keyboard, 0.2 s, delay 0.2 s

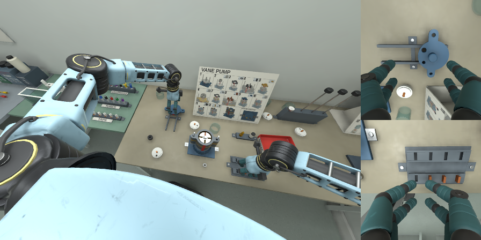R 297 578 107, -1 100 0, 99 1 -17, 14, tips 19 -15 131, 19 15 131, -19 15 131, -19 -15 131. L -37 560 470, 0 100 0, 17 0 99, 88, tips 18 52 131, 19 -52 131, -19 -53 131, -19 52 131. Base. Head 21 57. Camera 1443, 0 84 55, 100 0 0

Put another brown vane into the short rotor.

R> d1 f11 s1 L> x1
